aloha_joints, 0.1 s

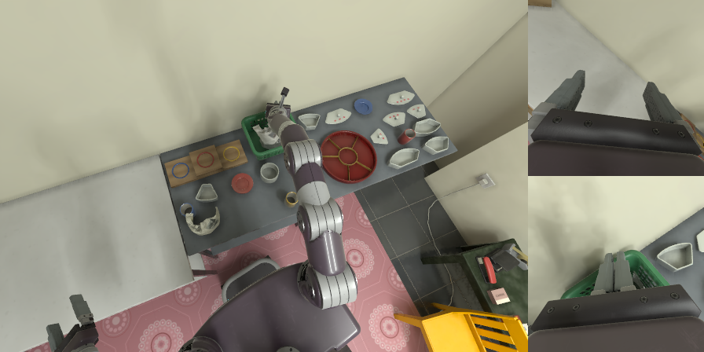R joints 20 69 7 58 73 -14 119, 703 -476 201, 63 -48 -61, -60 -80 0, 6. L joints 67 -2 74 97 -57 -67 -152, 362 459 286, 93 22 -29, 31 -90 31, 94. Torso joints 833. Base. Camera 183 -38 1092, 28 -22 -93, -53 -85 4
[1.177, -0.035, 1.291, 1.699, -1.001, -1.171, -2.645, 1.00, 0.347, 1.202, 0.118, 1.005, 1.268, -0.247, 2.070, 0.06, 0.833, 0.000, 0.000, 0.000]

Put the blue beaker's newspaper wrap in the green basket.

[1.176, -0.035, 1.292, 1.699, -1.000, -1.172, -2.645, 1.00, 0.343, 1.276, 0.212, 0.870, 1.138, -0.263, 2.208, 0.00, 0.833, 0.000, 0.000, 0.000]
